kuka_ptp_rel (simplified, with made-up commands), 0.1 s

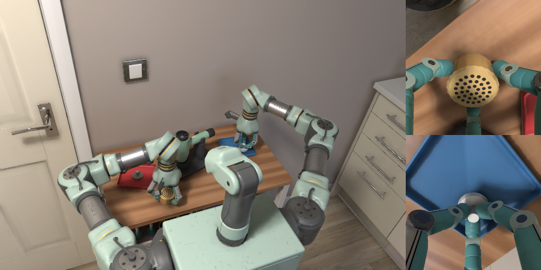R joints 92 48 -90 81 -125 111 -102, 561 -343 854, 0 0 -100, 15 -99 0, 6, tips 0 -12 146, 10 6 146, -9 4 146. L joints 81 19 -77 113 -140 128 131, 413 31 846, 0 0 -100, 10 99 0, 49, tips 0 32 146, 28 -16 146, -29 -17 146. Torso joints 250. Base. Camera -346 254 1821, 69 -31 -66, -36 -93 6

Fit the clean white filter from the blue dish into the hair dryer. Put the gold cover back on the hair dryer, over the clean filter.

R: PTP_REL {A1 1.50, A2 -0.05, A3 -0.22, A4 1.41, A5 -0.48, A6 0.71, A7 0.07}
R: GRIP(0.0)
L: PTP_REL {A1 0.37, A2 0.15, A3 1.00, A4 1.07, A5 -0.46, A6 0.70, A7 2.31}
L: GRIP(34.8)
